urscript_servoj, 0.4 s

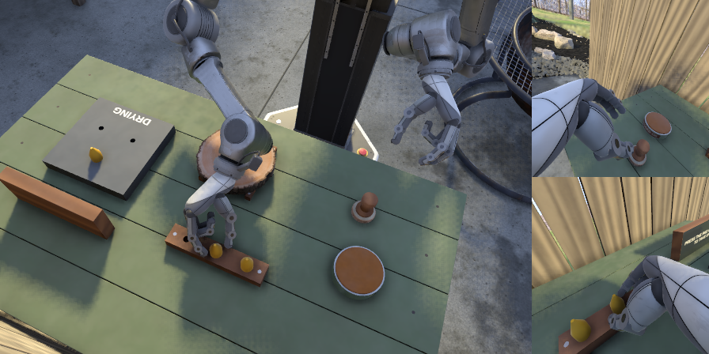R joints 38 17 -60 76 -14 -61 140, 753 -25 45, 53 49 -70, 68 -73 0, 20, tips 14 25 134, 17 76 135, 7 47 80, -11 44 71. L joints -13 17 -30 143 -35 -87 106, 445 264 174, 66 -28 -70, -38 -92 0, 52, tips 13 -17 134, 26 -85 136, 7 -85 135, -11 -43 71. Torso joints 790. Base. Camera 999 162 791, -50 -18 -85, -41 91 4
servoj([0.6641, 0.3041, -1.0438, 1.3195, -0.2530, -1.0629, 2.4482]) # right
rq_move(206) # right
set_thumb([0.014, 0.025, 0.134]) # right
set_index([0.017, 0.076, 0.135]) # right
set_middle([0.007, 0.047, 0.080]) # right
set_ring([-0.011, 0.044, 0.071]) # right
servoj([-0.2202, 0.3043, -0.5250, 2.5012, -0.6129, -1.5233, 1.8494]) # left
rq_move(128) # left
set_thumb([0.013, -0.017, 0.134]) # left
set_index([0.026, -0.085, 0.136]) # left
set_middle([0.007, -0.085, 0.135]) # left
set_ring([-0.011, -0.043, 0.071]) # left
set_torso([0.790])
set_base([0.000, 0.000, 0.0000])

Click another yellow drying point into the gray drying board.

servoj([0.6745, 0.3076, -1.0600, 1.3125, -0.2456, -1.0620, 2.4636]) # right
rq_move(255) # right
set_thumb([0.016, 0.036, 0.134]) # right
set_index([0.017, 0.063, 0.134]) # right
set_middle([0.007, 0.047, 0.079]) # right
set_ring([-0.011, 0.044, 0.070]) # right
servoj([-0.2201, 0.3047, -0.5243, 2.5000, -0.6117, -1.5222, 1.8499]) # left
set_thumb([0.013, -0.016, 0.134]) # left
set_index([0.026, -0.085, 0.135]) # left
set_middle([0.006, -0.085, 0.135]) # left
set_base([0.000, 0.000, 0.0002])
